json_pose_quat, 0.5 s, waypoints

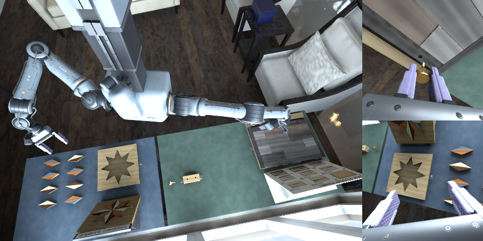R 293 -436 342, 35 45 -82, 56 -80 -20, 94. L -28 780 99, -18 -20 -96, 71 -71 1, 26. Base. Camera 520 306 1331, -40 -7 -91, -10 99 -4
{"right": {"position": [0.293, -0.436, 0.342], "rotation": [0.179, -0.918, -0.259, -0.242], "gripper": 0.094}, "left": {"position": [-0.028, 0.780, 0.099], "rotation": [0.058, 0.915, 0.379, -0.124], "gripper": 0.026}, "base": [0.000, 0.000, 0.000]}

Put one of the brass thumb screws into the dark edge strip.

{"left": {"position": [-0.032, 0.785, 0.099], "rotation": [0.050, 0.915, 0.381, -0.123], "gripper": 0.000}}
